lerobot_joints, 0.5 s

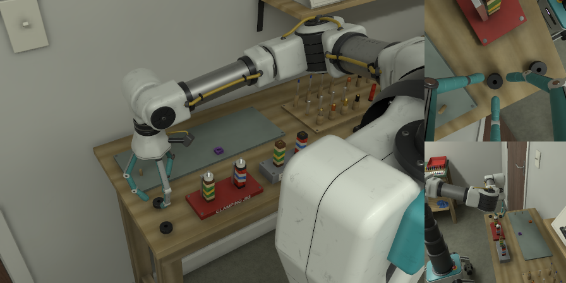R joints 75 28 -95 104 73 -81 -34, 535 -35 23, 0 0 -100, -37 93 0, 42, tips 0 -28 199, 24 14 199, -24 14 199. Torso joints 418. Camera -102 308 748, 61 -49 -62, -63 -78 -1
{"j1.pos": 74.7, "j2.pos": 27.9, "j3.pos": -95.3, "j4.pos": 104.0, "j5.pos": 73.0, "j6.pos": -81.5, "j7.pos": -33.7, "grip.pos": 24, "thumb_x.pos": 0.0, "thumb_y.pos": -27.6, "thumb_z.pos": 199.0, "index_x.pos": 23.9, "index_y.pos": 13.7, "index_z.pos": 199.2, "middle_x.pos": -23.6, "middle_y.pos": 13.9, "middle_z.pos": 199.2, "t1.pos": 418.4}

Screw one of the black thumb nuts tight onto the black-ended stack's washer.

{"j1.pos": 73.3, "j2.pos": 27.5, "j3.pos": -96.0, "j4.pos": 102.7, "j5.pos": 71.4, "j6.pos": -80.1, "j7.pos": -34.0, "grip.pos": 24, "thumb_x.pos": 0.0, "thumb_y.pos": -27.7, "thumb_z.pos": 199.0, "index_x.pos": 23.5, "index_y.pos": 13.5, "index_z.pos": 199.2, "middle_x.pos": -23.8, "middle_y.pos": 14.1, "middle_z.pos": 199.3, "t1.pos": 418.4}
